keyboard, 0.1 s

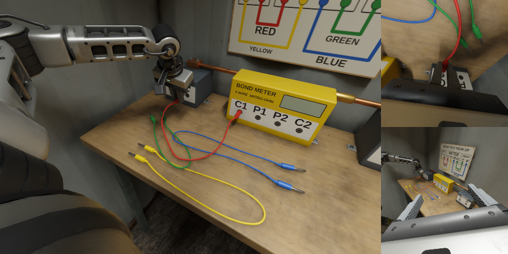R 386 28 -111, -22 13 97, 90 -36 25, 110. L -41 315 516, 9 94 33, -87 -9 49, 13. Base. Head 39 41. Camera 394, 0 65 76, 100 0 0

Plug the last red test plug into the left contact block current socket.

L> d1 f7 w7 x12
